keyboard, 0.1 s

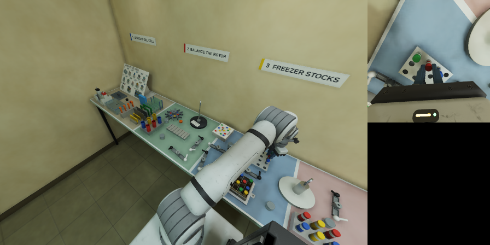R 545 735 504, 0 100 0, 11 0 -99, 17. Base. Camera 1580, 0 67 74, 100 0 0

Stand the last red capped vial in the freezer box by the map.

> r17 x5
